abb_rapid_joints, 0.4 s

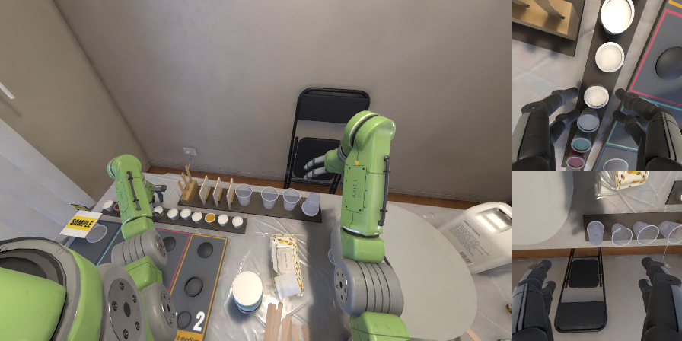R joints -3 -11 84 60 119 149 32, 553 -170 304, 34 2 -94, 0 100 2, 126, tips 18 -74 147, 18 74 147, -18 74 147, -18 -74 147. L joints 37 8 47 45 44 -125 21, 472 494 71, 0 0 -100, -97 -25 0, 51, tips 18 34 146, 18 -33 146, -18 -33 146, -18 33 146. Torso joints 692. Base. Camera 111 12 796, 65 9 -75, 14 -99 0
T_ROB_R: MoveAbsJ [-3.3,-11.3,84.0,60.5,118.9,149.0,32.2], vmax, fine, tool0;
T_ROB_R: g_MoveTo 126.1;
T_ROB_R: Set_thumb [18.4,-73.8,146.7];
T_ROB_R: Set_index [18.4,73.7,146.7];
T_ROB_R: Set_middle [-18.4,73.7,146.7];
T_ROB_R: Set_ring [-18.4,-73.7,146.7];
T_ROB_L: MoveAbsJ [37.2,8.4,46.6,45.3,43.9,-124.6,21.2], vmax, fine, tool0;
T_ROB_L: g_MoveTo 51.4;
T_ROB_L: Set_thumb [18.4,34.0,146.5];
T_ROB_L: Set_index [18.4,-33.4,146.3];
T_ROB_L: Set_middle [-18.4,-33.4,146.3];
T_ROB_L: Set_ring [-18.4,33.4,146.3];
Set_torso [692.3];
Set_base [0.0,0.0,0.0];

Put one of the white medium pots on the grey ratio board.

T_ROB_L: MoveAbsJ [37.2,9.5,42.4,45.0,40.7,-119.3,18.1], vmax, fine, tool0;
T_ROB_L: g_MoveTo 25.8;
T_ROB_L: Set_thumb [18.4,20.0,146.5];
T_ROB_L: Set_index [18.4,-20.1,146.3];
T_ROB_L: Set_middle [-18.4,-20.1,146.3];
T_ROB_L: Set_ring [-18.4,20.1,146.3];
Set_base [-0.2,0.0,0.0];
